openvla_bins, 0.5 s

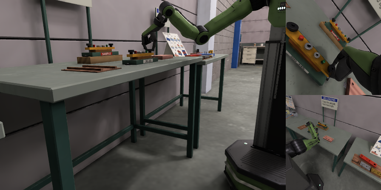R 39 -262 1111, 10 91 40, -93 -6 37, 11, tips 14 28 124, 15 64 125, 7 45 63, -10 42 56. Base. Camera 944, -2 -97 -24

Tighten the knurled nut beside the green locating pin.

128 128 129 108 168 150 0 129 128 128 128 128 128 128 128 128 128 128 128 128 128 128
